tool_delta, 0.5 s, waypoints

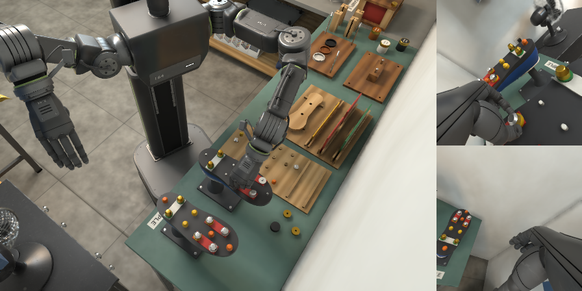R -285 538 362, 0 100 0, 52 0 -85, 81, tips 13 -10 103, 18 89 104, 3 90 105, -11 90 102, -24 88 86. L 73 817 416, 2 100 1, 64 -2 77, 8, tips 13 -25 104, 14 -54 105, 5 -38 53, -8 -35 47, -18 -34 43. Base. Camera 1015, 1 83 55, 100 -2 0

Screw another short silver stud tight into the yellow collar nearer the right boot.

R499500500 L501500499501502367503t500503500i500498500m500501503r500500502l500500502 B500500500
